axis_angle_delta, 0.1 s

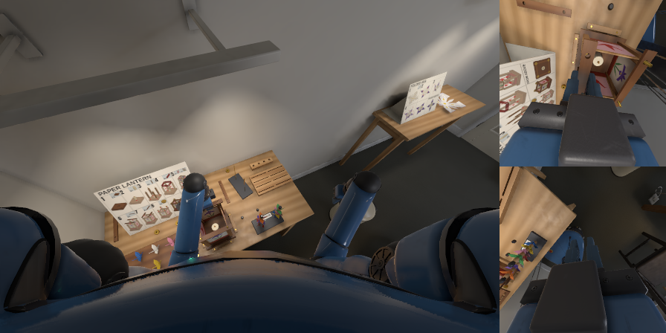R 369 -392 257, 9 -6 -99, -22 -98 3, 18. L 359 190 225, 0 0 -100, -91 -42 0, 19. Base. Camera 100 0 965, 54 0 -84, 0 -100 0

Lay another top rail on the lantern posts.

left position: 0.0 0.0 0.0; rotation: 0.70 0.71 0.00 0.7; gripper: 0.0
